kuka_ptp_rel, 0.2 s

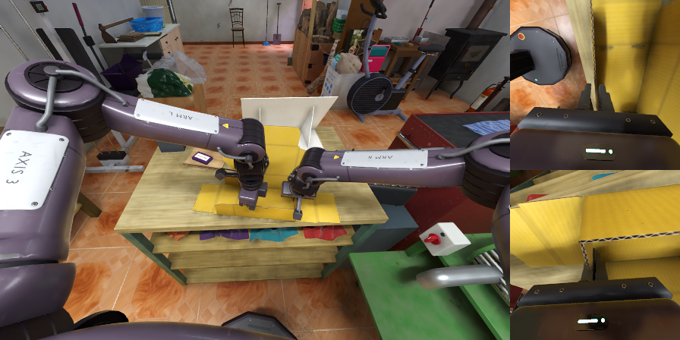R joints 98 20 -121 93 -53 -18 -21, 567 -76 32, 44 1 -90, -4 100 0, 2. L joints 110 22 -118 103 -64 11 75, 465 69 94, 6 -2 -100, 99 -9 6, 14. Torso joints 733. Base. Head 9 46. Camera 130 11 606, 69 10 -72, 15 -99 0

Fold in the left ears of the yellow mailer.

R: PTP_REL {A1 0.05, A2 0.01, A3 0.03, A4 0.00, A5 -0.05, A6 0.07, A7 0.00}
R: GRIP(0.0)
L: PTP_REL {A1 3.38, A2 9.07, A3 -2.76, A4 7.92, A5 4.11, A6 -2.75, A7 -8.25}
L: GRIP(2.7)
